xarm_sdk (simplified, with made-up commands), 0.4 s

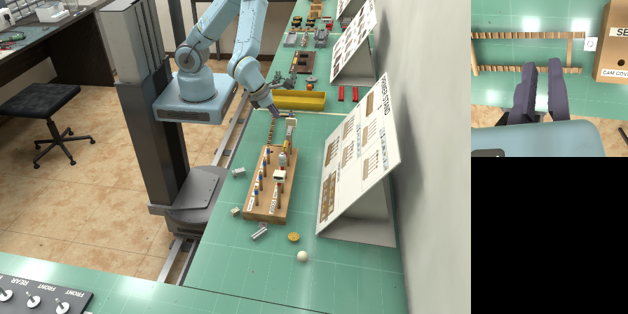R 431 -265 112, 49 12 -86, 23 -97 0, 14. Base. Camera 584 -1288 743, -23 76 -61, 97 23 -7
arm.set_servo_cartesian([430.6, -265.1, 111.9, 180.0, -30.4, 13.2])
arm.set_gripper_position(160)
base.move(0.0, 0.0, 0.0)

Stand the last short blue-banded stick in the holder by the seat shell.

arm.set_servo_cartesian([447.8, -203.1, 104.8, 180.1, -10.0, 12.3])
base.move(0.0, -0.1, 0.0)
